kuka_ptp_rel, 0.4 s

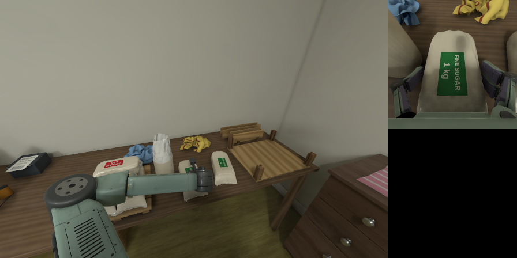R joints -33 94 102 130 142 84 -100, 720 -203 35, 74 -6 -67, -8 -100 0, 113. Torso joints 597. Base. Camera 241 -34 593, 81 -32 -48, -37 -93 0

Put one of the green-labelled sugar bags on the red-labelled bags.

PTP_REL {A1 0.40, A2 -0.90, A3 1.31, A4 -1.18, A5 1.43, A6 -0.76, A7 -0.04}
